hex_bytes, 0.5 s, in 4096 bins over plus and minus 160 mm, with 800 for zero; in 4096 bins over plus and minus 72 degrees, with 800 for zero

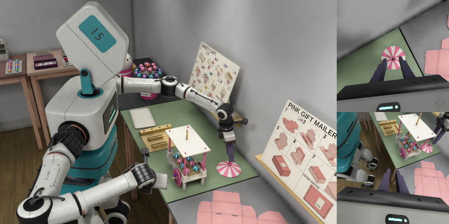R -49 842 859, 9 76 64, 99 0 -14, 20. L 312 964 1182, 21 98 0, 3 0 -100, 44. Base. Camera 1054, 0 52 85, 100 -1 0

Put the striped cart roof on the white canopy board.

800800800800800800D7F7D28028D88007FC800A75800800800
